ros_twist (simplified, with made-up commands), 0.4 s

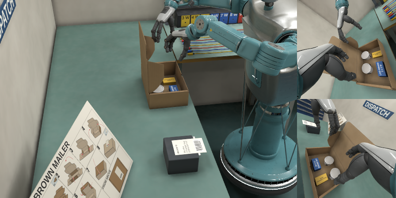R 574 -74 995, -1 24 -97, 80 58 14, 90, tips 15 -6 124, 21 99 125, 4 99 125. L 562 106 1010, 24 -5 -97, -52 83 -18, 55, tips 15 -12 125, 21 -82 126, 4 -82 126. Base. Camera 844 1412 1753, -10 -80 -59, -99 13 -1

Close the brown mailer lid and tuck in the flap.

right_twist: {linear: {x: 0.084, y: -0.122, z: 0.057}, angular: {x: 0.78, y: 0.51, z: -0.59}}
right_gripper: {position: 0.090}
right_thumb: {thumb_x: 0.000, thumb_y: 0.000, thumb_z: 0.000}
right_index: {index_x: 0.000, index_y: 0.000, index_z: 0.000}
right_middle: {middle_x: 0.000, middle_y: 0.000, middle_z: 0.000}
left_twist: {linear: {x: 0.179, y: -0.054, z: 0.181}, angular: {x: -0.29, y: -0.10, z: 0.95}}
left_gripper: {position: 0.056}
left_thumb: {thumb_x: 0.000, thumb_y: 0.000, thumb_z: 0.000}
left_index: {index_x: 0.000, index_y: 0.000, index_z: 0.000}
left_middle: {middle_x: 0.000, middle_y: 0.000, middle_z: 0.000}
cmd_vel: {linear: {x: 0.000, y: 0.000}, angular: {z: 0.000}}
